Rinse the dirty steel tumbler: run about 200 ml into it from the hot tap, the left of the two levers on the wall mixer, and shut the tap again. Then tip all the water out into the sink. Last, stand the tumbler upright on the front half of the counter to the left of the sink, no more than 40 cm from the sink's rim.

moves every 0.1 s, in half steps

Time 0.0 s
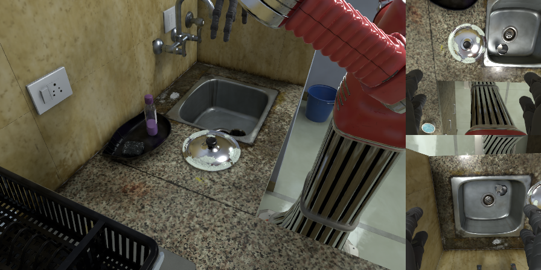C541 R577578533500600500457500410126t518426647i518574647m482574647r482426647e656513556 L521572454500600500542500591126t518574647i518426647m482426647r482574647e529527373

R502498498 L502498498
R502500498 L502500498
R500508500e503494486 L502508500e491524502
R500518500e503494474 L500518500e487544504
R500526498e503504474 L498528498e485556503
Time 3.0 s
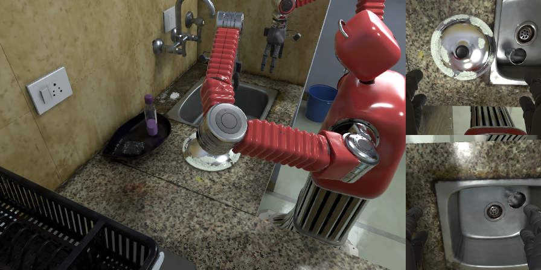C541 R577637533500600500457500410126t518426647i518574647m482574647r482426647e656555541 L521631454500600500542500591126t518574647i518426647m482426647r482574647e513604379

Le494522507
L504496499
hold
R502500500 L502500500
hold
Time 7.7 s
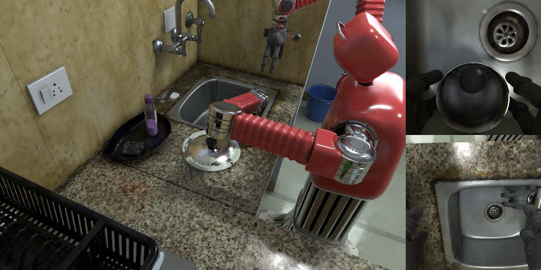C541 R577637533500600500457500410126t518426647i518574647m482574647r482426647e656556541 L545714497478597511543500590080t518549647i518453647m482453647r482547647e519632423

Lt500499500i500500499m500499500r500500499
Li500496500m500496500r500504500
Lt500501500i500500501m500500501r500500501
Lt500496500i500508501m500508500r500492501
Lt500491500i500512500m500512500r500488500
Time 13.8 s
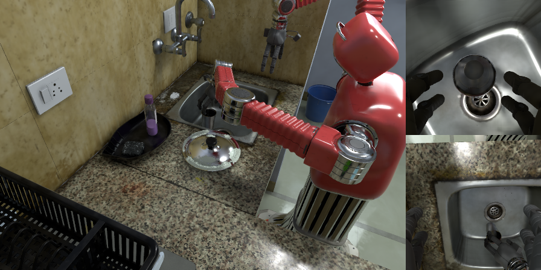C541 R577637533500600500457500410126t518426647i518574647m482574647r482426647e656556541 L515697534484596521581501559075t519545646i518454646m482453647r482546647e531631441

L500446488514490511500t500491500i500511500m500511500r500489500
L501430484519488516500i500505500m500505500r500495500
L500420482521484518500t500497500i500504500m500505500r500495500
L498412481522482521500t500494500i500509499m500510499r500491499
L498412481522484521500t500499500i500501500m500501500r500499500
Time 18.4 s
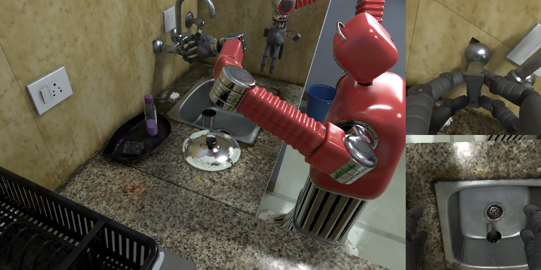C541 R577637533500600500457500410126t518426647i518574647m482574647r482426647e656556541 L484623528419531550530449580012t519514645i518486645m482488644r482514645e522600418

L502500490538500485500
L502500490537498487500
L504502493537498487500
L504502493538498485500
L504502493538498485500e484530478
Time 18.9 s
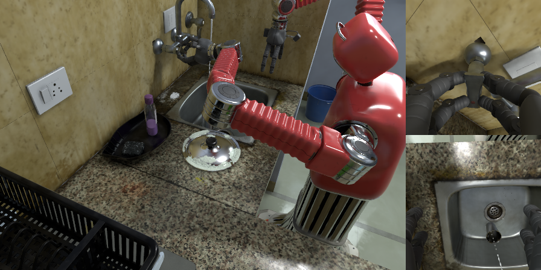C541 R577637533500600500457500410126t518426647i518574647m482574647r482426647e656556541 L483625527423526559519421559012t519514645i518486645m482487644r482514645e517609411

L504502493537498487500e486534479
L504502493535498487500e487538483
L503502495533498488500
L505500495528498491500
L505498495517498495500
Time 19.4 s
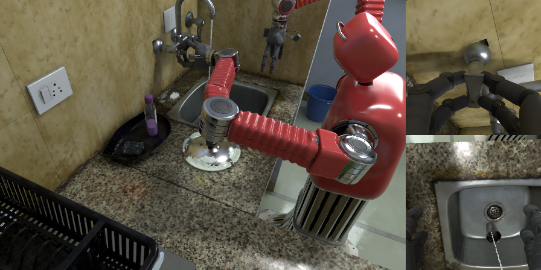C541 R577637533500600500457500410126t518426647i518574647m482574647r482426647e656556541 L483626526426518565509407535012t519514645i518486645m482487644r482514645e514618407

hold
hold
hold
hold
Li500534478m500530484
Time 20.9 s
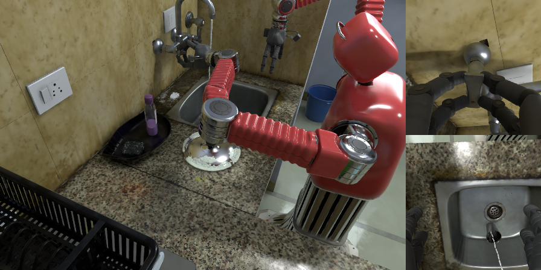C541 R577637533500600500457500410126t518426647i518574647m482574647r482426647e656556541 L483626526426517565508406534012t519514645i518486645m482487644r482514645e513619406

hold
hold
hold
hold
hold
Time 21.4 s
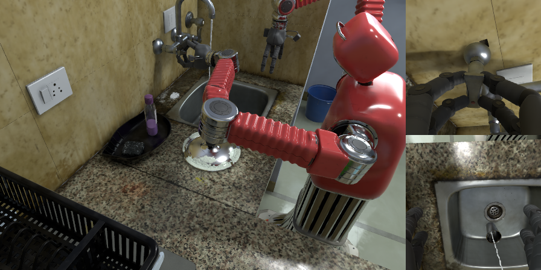C541 R577637533500600500457500410126t518426647i518574647m482574647r482426647e656556541 L483626526426517565508406534012t519514645i518486645m482487644r482514645e513619406

hold
hold
hold
hold
hold
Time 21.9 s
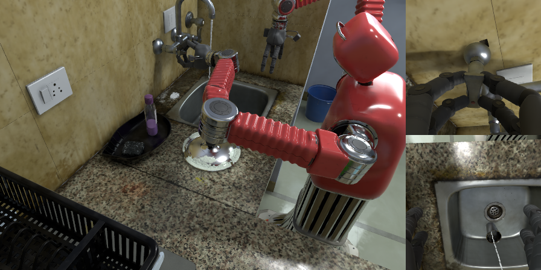C541 R577637533500600500457500410126t518426647i518574647m482574647r482426647e656556541 L483626526426517565508406534012t519514645i518486645m482487644r482514645e513619406

hold
hold
hold
hold
Lt500476486i499535477m499528486
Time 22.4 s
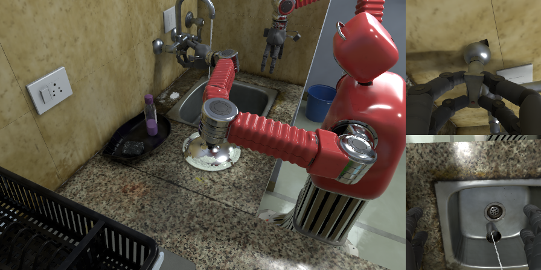C541 R577637533500600500457500410126t518426647i518574647m482574647r482426647e656556541 L483626526426517565508406534012t519514645i518486645m482487644r482514645e513619406

L505494497500498502500
L507494497491498506500
L506492499482496511500
L506490499475496513500
L508488500470498516500
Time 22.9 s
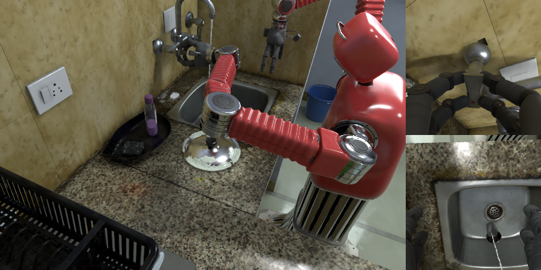C541 R577637533500600500457500410126t518426647i518574647m482574647r482426647e656556541 L483625526425522563514413548011t519514645i518486645m482487644r482514645e514615408

L508488502466498518500
L508488502466496518500
L508490502465496520500e520458524
L508490502468498518500
L507490504466498518500
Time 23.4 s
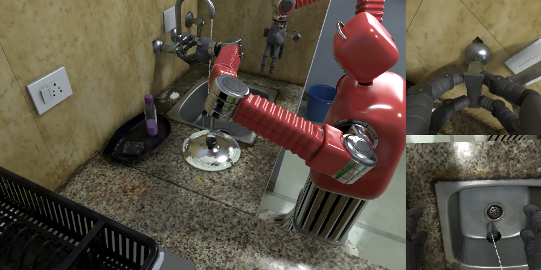C541 R577637533500600500457500410126t518426647i518574647m482574647r482426647e656556541 L483624527422529555526435571011t519513645i518486645m482487644r482514645e519605413

L509490504465498520500
L509492504467498520500
L509492504467498520500
L509492504465498520500
L509492504465498520500
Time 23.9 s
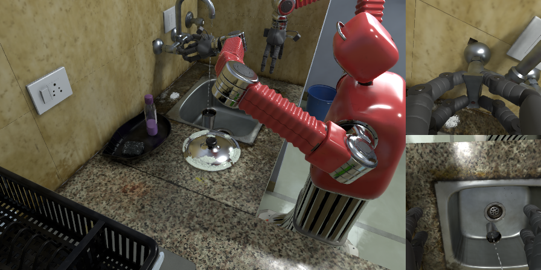C541 R577637533500600500457500410126t518426647i518574647m482574647r482426647e656556541 L484623529417533545533465587011t519513645i518486646m482487644r482514645e524598420

L509494504465498520500
L509494504467498520500
L509496504467500520500i499536476m499527487
L509496504467500520500
L509496504470500516500
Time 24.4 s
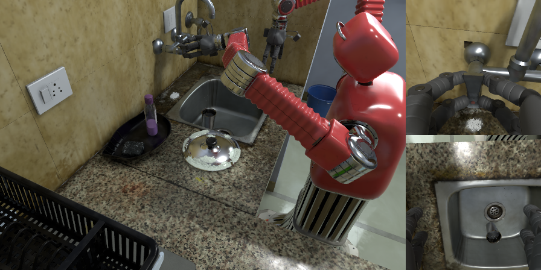C541 R577637533500600500457500410126t518426647i518574647m482574647r482426647e656556541 L485623530412533535536498593011t519513645i518486645m482487644r482514645e530594428

L508496502477500514500
L508496500487500512500
L506496499
hold
hold
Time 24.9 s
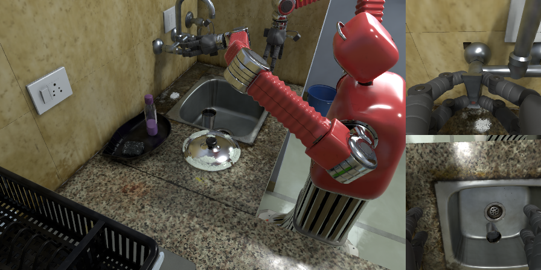C541 R577637533500600500457500410126t518426647i518574647m482574647r482426647e656556541 L485623531411532532536506593011t519512644i518486646m482488644r482515645e533594430

Lt500488495i500521490m500514495r500481492
L509496498t500499500i500501500m500501500r500499500
L509496498501502504500t500501500i500499500m500499500r500500501
L509496498503502505500r500501500
L509494496505500503500t500500499i500501499
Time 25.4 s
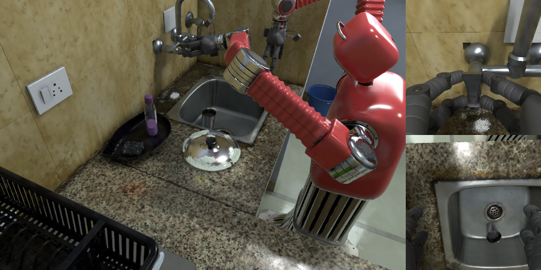C541 R577637533500600500457500410126t518426647i518574647m482574647r482426647e656556541 L485623530411531533536505593018t519516645i518482647m482486645r482517646e532594430

L513494495506500501500t500500499i500501499m500500499
L524492491t500503499i500498499m500495500r500504500
L538492485502502498500t499509500i500492499m500489502r500509501e503480486
L551502480501506496500t499515501i500487499m500485502r500513501
L557520479498508491500t499515502i500486500m500484502r500514501
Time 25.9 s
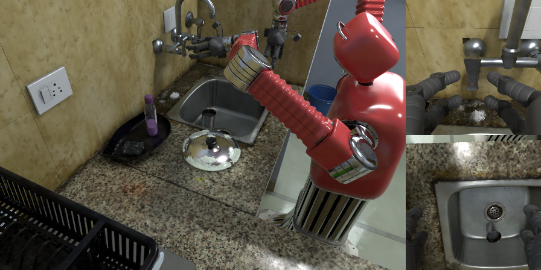C541 R577637533500600500457500410126t518426647i518574647m482574647r482426647e656556541 L495623527413532537540502592040t519528646i518472646m482475646r482526646e532590426

L557544479495512487500t500513501i500487500m500485501r500514501
L557562481491516482500t500511500i500489500m500486500r500514500
L552578486488520479500t500511500i500488500m500487500r500513500
L547588491488520477500t500512500i500488500m500488500r500513500
L537596497488520479500t500512500i500488500m500488500r500513500
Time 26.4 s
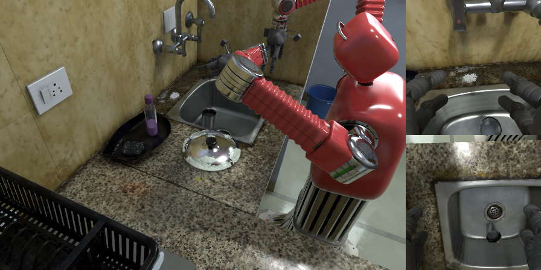C541 R577637533500600500457500410126t518426647i518574647m482574647r482426647e656556541 L509644523427550546554502584075t518546647i518455646m482455647r482545647e526594421

L535598501486522479500t500512500i500488500m500488500r500512500
L528600504486522479500t500510500i500489500m500489500r500510500e482542498
L525600507486520481500t500506500i500493500
L522600511485520483500
L520602510485520483500
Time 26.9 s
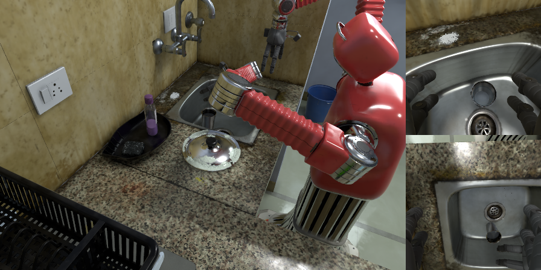C541 R577637533500600500457500410126t518426647i518574647m482574647r482426647e656556541 L516672525446568550570502572098t518558647i518443647m482443647r482557647e522607421

L516602511485518483500
L514598511485518485500
L512588511486516487500e501544516
L510572510490514490500
L507552507493510493500
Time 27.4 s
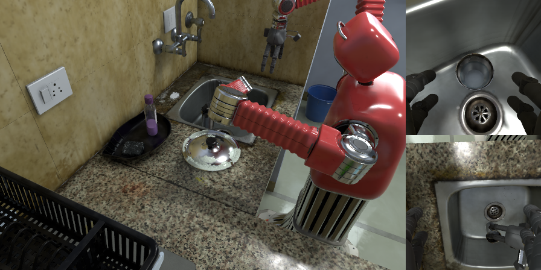C541 R577637533500600500457500410126t518426647i518574647m482574647r482426647e656556541 L520697528462579548579501561099t518558647i518443647m482443647r482557647e521620426

L505534503495506495500
hold
L502502498
L500496500500500500500
hold
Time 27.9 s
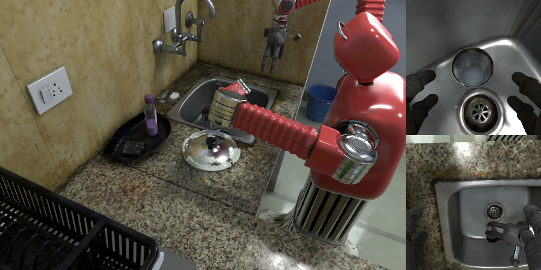C541 R577637533500600500457500410126t518426647i518574647m482574647r482426647e656556541 L520700529465581547581501559099t518558647i518443647m482443647r482557647e521623427

L502496500
hold
hold
hold
L502496498
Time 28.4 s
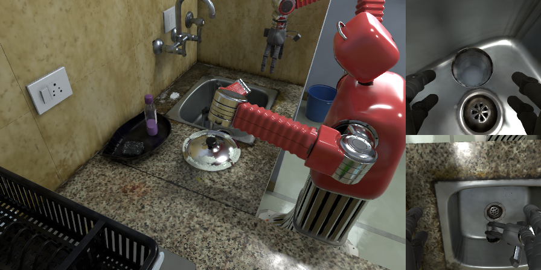C541 R577637533500600500457500410126t518426647i518574647m482574647r482426647e656556541 L520700529465581547581501559099t518558647i518443647m482443647r482557647e521623427

hold
L500496498
hold
hold
L494510507t500494500i500504500m500503500r500497500
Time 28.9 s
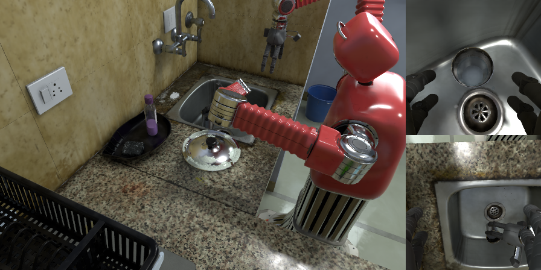C541 R577637533500600500457500410126t518426647i518574647m482574647r482426647e656556541 L520700529465581547581501559099t518558647i518443647m482443647r482557647e521623427

L487526516t500492500i500505500m500505500r500494500
L478546526498500498500i500505500r500496500
L473556533t500498500i500505500m500505500r500496500
L476548530500500498500i500505500m500505500r500496500
L483530521t499500500m500505500r500496500
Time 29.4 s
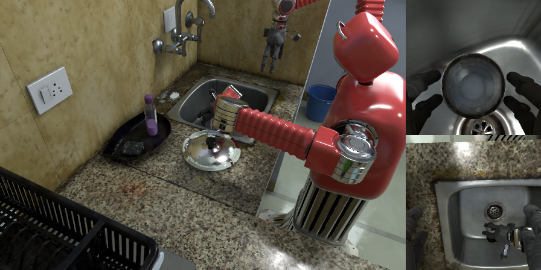C541 R577637533500600500457500410126t518426647i518574647m482574647r482426647e656556541 L514713536466582546581500559084t518551647i518450646m482450647r482550647e525633433

L492514509500498500500t500498500i500503500r500496500
L500504502t500497500
Lt500496500i500509500m500508500r500492500
Lt500501500i500501500m500501500r500499500
Lt500498500i500501500m500501500r500499500
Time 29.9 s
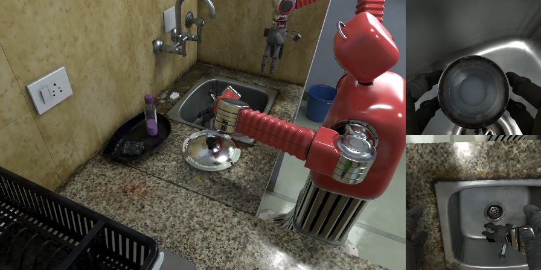C541 R577637533500600500457500410126t518426647i518574647m482574647r482426647e656556541 L513714537466582546580500560076t518548647i518456647m482456647r482545647e526635434

Lt500495500i500501500m500502500r500498500
Lt500491500i500506500m500506500r500493500
Lt500489500i500510500m500510500r500490500
Lt500489500i500512500m500511500r500489500
Lt500495499i500507499m500507499r500493499
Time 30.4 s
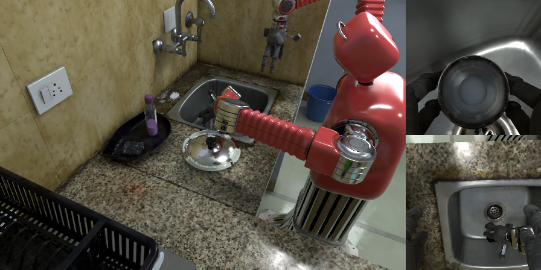C541 R577637533500600500457500410126t518426647i518574647m482574647r482426647e656556541 L513714537466582546580500560059t518537647i518462647m482463647r482537647e526635434

Lt500488497i500519496m500518496r500482496
Lt500477494i500535490m500533490r500467490
L500494498t500472492i500541486m500540486r500461486
L503486496500498500500i500541485m500539486
L506476493498494498500
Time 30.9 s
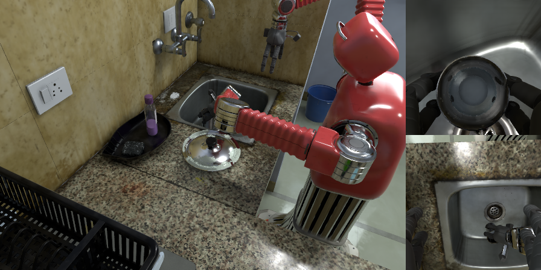C541 R577637533500600500457500410126t518426647i518574647m482574647r482426647e656556541 L513713536465582545579500561055t518535646i518464646m482466646r482534646e526634434

L511462488495488495500
L518450481490484490500i500540486
L523446476487478485500
L526446471485474483500
L529450467486472481500
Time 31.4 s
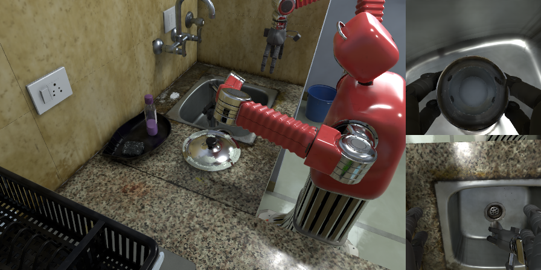C541 R577637533500600500457500410126t518426647i518574647m482574647r482426647e656556541 L518701530469590530566499575055t518535646i518464646m482465646r482534646e526626434

L532454464484472480500
L530456463484472478500
L529460467486472479500
L526464471486472477500t500470491i500543484m500541484r500459484e504482503
L526468475487474475500
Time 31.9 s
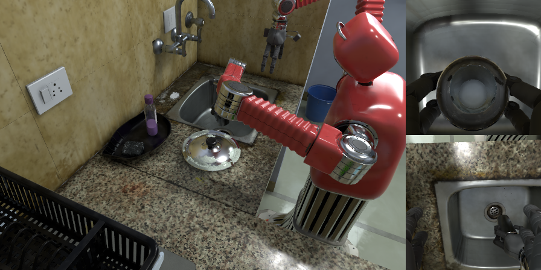C541 R577637533500600500457500410126t518426647i518574647m482574647r482426647e656556541 L526692520483598510544499590055t519535646i518464646m482465646r482534646e526620434

L522472482489476473500
L518476489491474472500
L518478491491474472500
L518480493491476472500t500471492i500542485m500541485r500460485
L517480495493478472500
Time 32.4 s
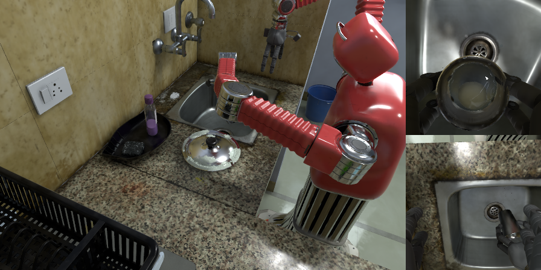C541 R577637533500600500457500410126t518426647i518574647m482574647r482426647e656556541 L532687517508600500522498598054t519534646i518464646m482465646r482534646e527622435

L515480497494478470500
L515482499496478471500t499472492m500540486r500461486
L514484501496480469500t499473492i500541486r500462486
L513482505498482467500m500539486r500463486
L513482509500482467500i500540486
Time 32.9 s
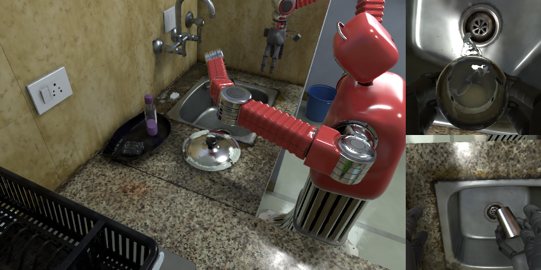C541 R577637533500600500457500410126t518426647i518574647m482574647r482426647e656556541 L536683518537593501503498600054t519534646i518464646m482465646r482533646e527627436

L514484509503482466500
L514484511503482466500r500463487
L513486509503484466500
L514486509503484466500
L513486509503484466500
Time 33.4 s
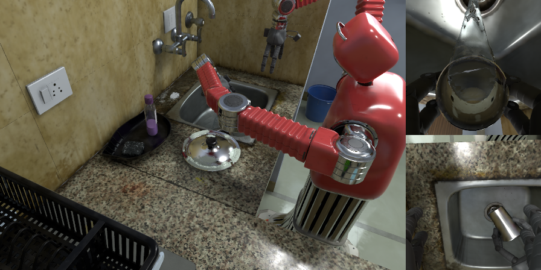C541 R577637533500600500457500410126t518426647i518574647m482574647r482426647e656556541 L540679521563577510486498599054t519534646i518464646m482465646r482533646e528634437

L513486509505486466500
L513488509507488465500
L513488509509488463500
L513488509509490465500
L513488507509490465500
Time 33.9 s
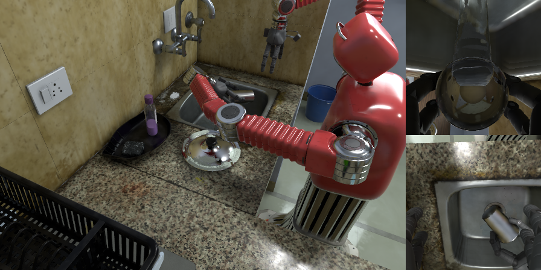C541 R577637533500600500457500410126t518426647i518574647m482574647r482426647e656556541 L544676524583551523474499597054t519534646i518464646m482465646r482533646e528643436

L513490507511490466500
L513490507511492466500
L511490506508492469500
L511492506507494473500
L507494504506494481500
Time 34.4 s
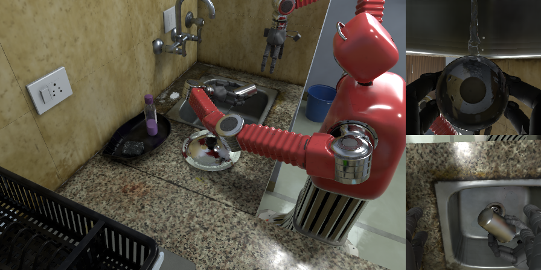C541 R577637533500600500457500410126t518426647i518574647m482574647r482426647e656556541 L546673526591526531468500595054t519534646i518464646m482465646r482533646e529653434

L505494503505496487500
L504496501
L504496499500500498500
L502498498
hold
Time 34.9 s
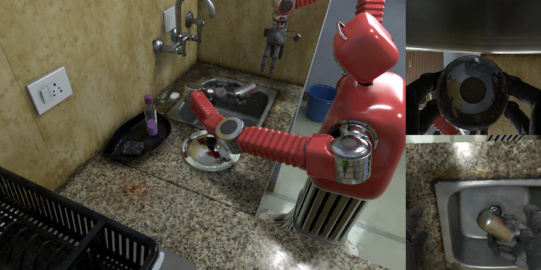C541 R577637533500600500457500410126t518426647i518574647m482574647r482426647e656556541 L547673526592519534466500594054t519534646i518464646m482465646r482533646e530655433

hold
hold
L501492496499500504500
L499488494496498509500
L498482491493496517500
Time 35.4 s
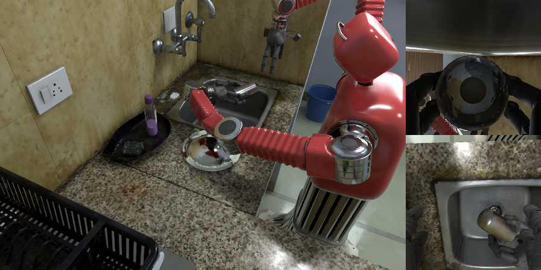C541 R577637533500600500457500410126t518426647i518574647m482574647r482426647e656556541 L547672526591524534465500594054t519534646i518464646m482465646r482533646e528654432

L496476489489496522500
L493470486488496528500
L491468484485494534500
L491466482485494536500
L494466480485494534500
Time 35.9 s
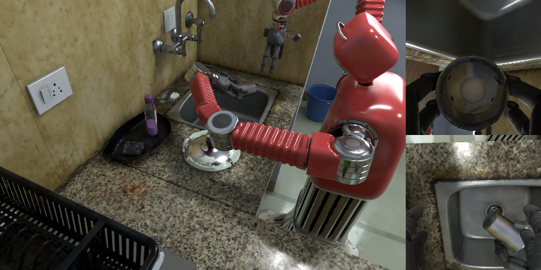C541 R577637533500600500457500410126t518426647i518574647m482574647r482426647e656556541 L544666522578553533460501592054t519534646i518464646m482465646r482533646e520642424

L494466478485494534500
L493466474483492535500
L491468464483492533500
L489468451481490533500
L488472436480488529500e487428453
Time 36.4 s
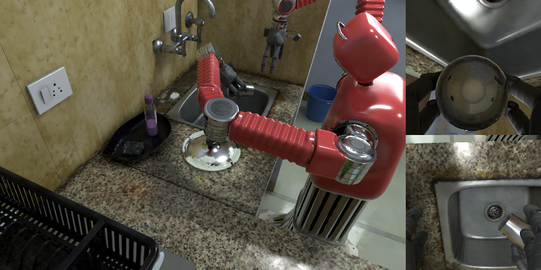C541 R577637533500600500457500410126t518426647i518574647m482574647r482426647e656556541 L541659513556577529453501588054t519534646i518464646m482465646r482533646e516625416

L488470426480488529500e489432443
L489472422480488529500e493438442
L488472418478486528500
L488474418478486528500
L488472418478486530500
